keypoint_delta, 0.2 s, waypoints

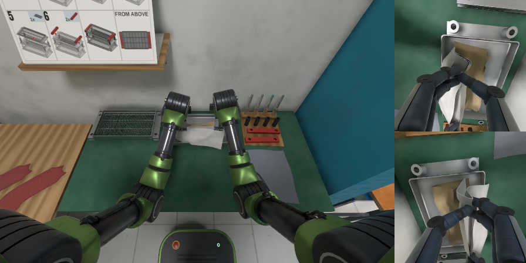R 99 680 518, 0 100 -2, -1 -2 -100, 0, tips 0 13 137, 12 22 145, -12 17 144. L -68 678 503, 0 100 -2, 0 2 100, 0, tips 0 5 142, 12 -7 144, -12 -6 145. Base. Head 0 55. Camera 1573, 0 82 57, 100 0 0

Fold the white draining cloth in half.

R500513521500500497500500497t500506496i500487496m500494498 L500513521500500497500499497t500486493i500511495m500514493 B500500500
